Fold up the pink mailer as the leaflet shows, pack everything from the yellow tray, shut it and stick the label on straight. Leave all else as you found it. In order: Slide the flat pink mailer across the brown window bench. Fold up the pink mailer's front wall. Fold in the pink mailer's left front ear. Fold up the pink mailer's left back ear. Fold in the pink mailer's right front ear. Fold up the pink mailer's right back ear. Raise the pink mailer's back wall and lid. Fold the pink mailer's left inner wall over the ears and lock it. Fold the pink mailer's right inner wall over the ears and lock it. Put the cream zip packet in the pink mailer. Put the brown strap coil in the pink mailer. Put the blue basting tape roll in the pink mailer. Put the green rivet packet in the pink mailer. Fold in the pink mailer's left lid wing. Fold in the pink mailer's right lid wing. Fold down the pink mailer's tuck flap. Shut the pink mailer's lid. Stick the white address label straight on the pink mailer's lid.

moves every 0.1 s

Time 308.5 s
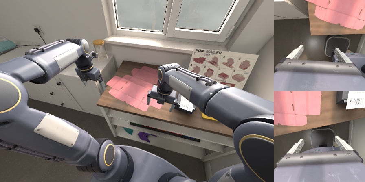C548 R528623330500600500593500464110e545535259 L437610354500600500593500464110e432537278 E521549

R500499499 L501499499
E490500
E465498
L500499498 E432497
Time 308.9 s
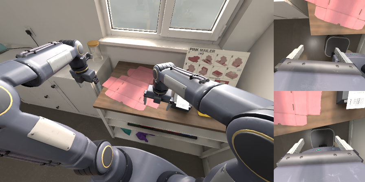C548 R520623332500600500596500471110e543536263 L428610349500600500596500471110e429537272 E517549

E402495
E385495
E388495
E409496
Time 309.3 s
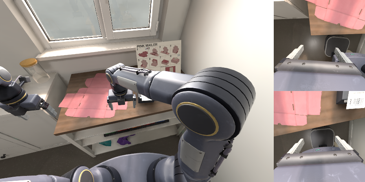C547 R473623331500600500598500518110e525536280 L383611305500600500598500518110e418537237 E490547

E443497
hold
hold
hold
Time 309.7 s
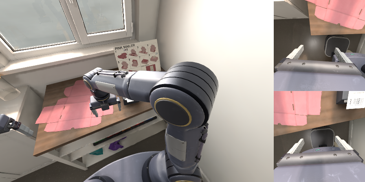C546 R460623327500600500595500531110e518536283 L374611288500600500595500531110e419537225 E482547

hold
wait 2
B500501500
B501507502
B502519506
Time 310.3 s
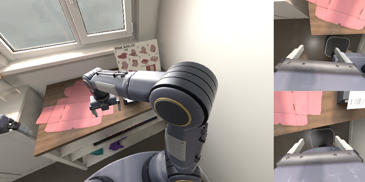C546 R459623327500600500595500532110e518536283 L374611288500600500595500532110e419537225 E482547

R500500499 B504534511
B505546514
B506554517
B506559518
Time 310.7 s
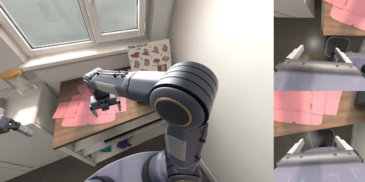C546 R460624327500600500595500532110e521536284 L374611288500600500595500532110e422537226 E482547

B506561519
B506559518
B505552517
B504543514
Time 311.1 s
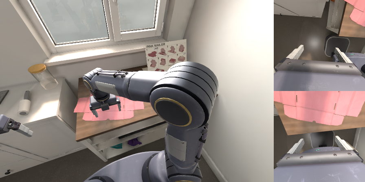C546 R460624327501600500595499532110e521536284 L374611288500600500595500532110e422537226 E482547

B503533510
B502519506
hold
hold
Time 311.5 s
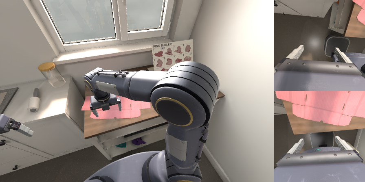C546 R460624327501600500595499532110e519536283 L375611288500600500595500531110e419537225 E482547

hold
hold
hold
hold
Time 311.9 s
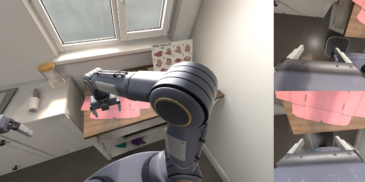C546 R460624327500600500595500532110e518536283 L374611288500600500595500532110e419537225 E482547

hold
R505504520500503500460 L515505515504502501460
R509508541500506500460 L529512532509504502460
R511510550500507500460 L535515539510505502460
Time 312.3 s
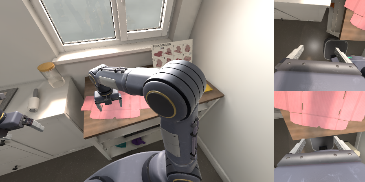C546 R462626338501600500597499526093e515538287 L382615297499600508596499528110e419537225 E482547

R511510548500507501460 L535514537510505502500
R510510547500507501460 L535514537511505502460
R511510548501507500460 L536514538511505502460
R510510548501506500460 L535513538510505501460
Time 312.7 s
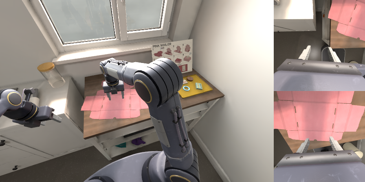C546 R466631359501600500599499516068e510543299 L396621313497597523598499521053e417537228 E482547

R510510548500507501460 L534513537511505501460
R510511548500507501460 L535514538511505502460
R510514545501506500460 L535514538511505502469
R507526532501504500468 L535513537511505502500
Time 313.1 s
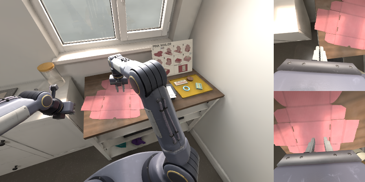C546 R469637379500600500600500507030e506552313 L411628330496593538599499513000e413538236 E482547

R504535518501503500500 L535513536510505502500
R502525507 L534515537510505502500
R502509502 L532518535510505501500
L523528524508503501500
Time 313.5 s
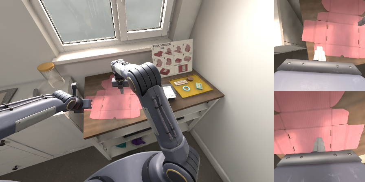C546 R470646382500600500600500505000e503557318 L425635345497586551600500506000e412540251 E482547

L514536514505502501500
R500499499 L506526506
L501509501
hold
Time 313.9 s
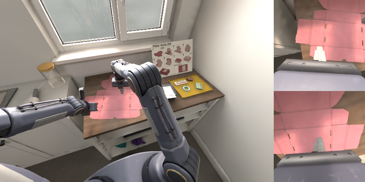C546 R470646382500600500600500505000e503557318 L427644348497585553600500505000e414541261 E482547

L500499499
hold
hold
R501499499 L501499499
R501498499
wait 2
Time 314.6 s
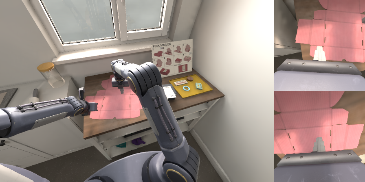C546 R470645382500600500600500505000e504557317 L427644348497585553600500505000e414541261 E482547

hold
R501502499e497504500 L500501499
R501509499e497511500 L501508499e499510500
R500516499e498518500 L501516499e499518501
R500521499e499522501 L501521499e500521502
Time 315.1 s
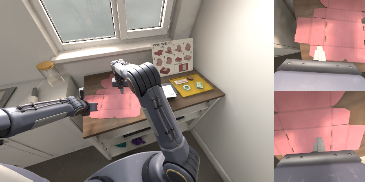C546 R470646382500600500600500505000e503557317 L427644348497585553600500505000e414541261 E482547

R500521499e499522501 L500521499e500521502
R501518499e500521501 L501518499e499520500
R501509500e500513501 L501509499e499513499
hold
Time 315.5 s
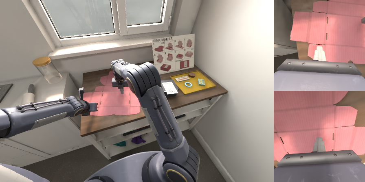C546 R470646382500600500600500505000e503557317 L427644348497585553600500505000e414541261 E482547

hold
hold
hold
L500501500
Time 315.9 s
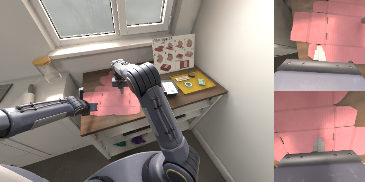C546 R470645382500600500600500505000e503557317 L427644348497585553600500505000e414541261 E482547

R501505500 L500506500
R500510501 L500511501
R500513500 L500513501
R500512498 L501511498
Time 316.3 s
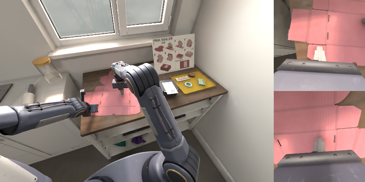C546 R470649383500600500600500505000e502559318 L427648348497585553600500505000e415542264 E482547

R500507492500498501500 L502506489500498499500
R498506484499496500500 L503506478499496499500
R497506479499495500500 L504506471498495500500
R497506477499495500500 L505507469498494500500
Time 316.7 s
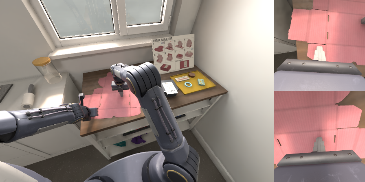C546 R469650378499600501599501510000e502556316 L428648341495584554600500510000e419539261 E482547

R497506478499494500500 L505507470498493500500
R496506478498493500500 L506506468498493500500
R496506478499492500500 L507507467498492500500
R495506478499492500500 L508507468498492500500
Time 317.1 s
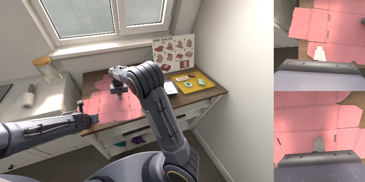C546 R468649371500600501598500521000e503553312 L430648330489584554598500521000e423536254 E482547

R495506478498491500500 L509507467498491499500
R494506478498491500500 L510507468497490499500
R494506478499490500500 L511507467497489499500
R494506479499490500500 L511507469497490499500
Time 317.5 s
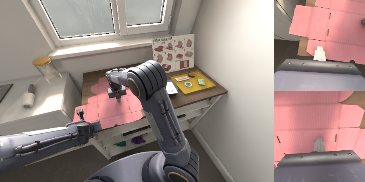C546 R465649364500600501594500534000e504550309 L434648318481584552594500535000e423535249 E482547

R496506485499493500500 L507507478498494499500
L503507489
hold
L501506494
hold
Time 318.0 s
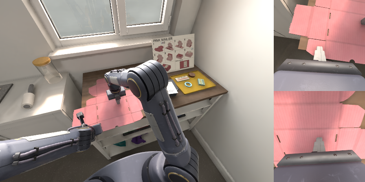C546 R465649362500600501592500538000e505550308 L435648315480583551593499538000e424535247 E482547

L501506495
L501505496
R500507498 L501498497
L503491497
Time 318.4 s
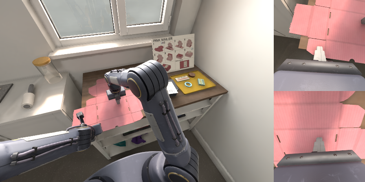C546 R465649362500600500592500538000e505550308 L436647315480584550592500538000e423535246 E482547

R501508499 L517492490499502500500
L533499480499504500500
L541504474499504500500
L539508476500504500500
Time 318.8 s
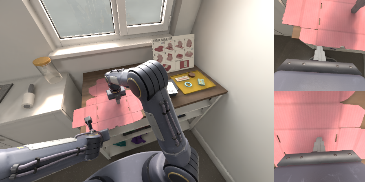C546 R465649362500600500592500538000e505550309 L449647307482585550594500533000e425535245 E482547

L524519485500503500500
L509528497
L499521515e524503532
L496506528
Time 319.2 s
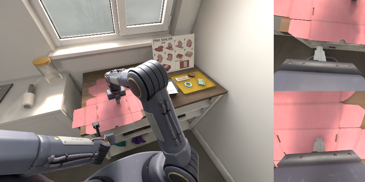C546 R465649362500600500592500538000e505550308 L453655309483585550595500532000e436535257 E482547

L496493523
L497487509500500499500
L500481502499500495500
L500477504498500491500
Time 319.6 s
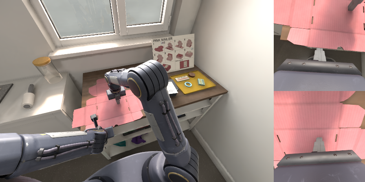C546 R465649362500600500593500538000e505550308 L452649313487586549595496532000e431534253 E482547

L499473509497501487500
R501508498 L498472514497501485500
L496472522497502483500
L495476528496503482500
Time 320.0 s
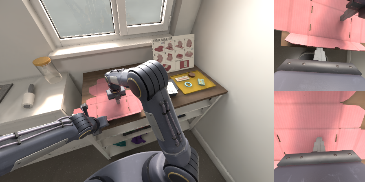C546 R465649362499600501593500538000e505550309 L450639320509590544592476531000e420536241 E482547

L493484533497503481500e485505509
L492493534497503482500e484507522
L491500532498503483500e482509528
L494505527499503486500
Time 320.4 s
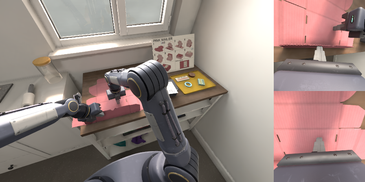C546 R465649362500600501593500538000e505550308 L447637333533586538584455529000e413539248 E482547

L495508519499503491500
L497507511499502496500
L500501498500500502500
L501494486502498507500
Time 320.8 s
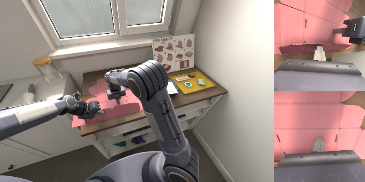C546 R465650362500600500593500538000e505550308 L446638335536586537584453528000e410541254 E482547

L501491479503497509500
L501492478503497510500
L498496475503497511500
L495502472502498511500
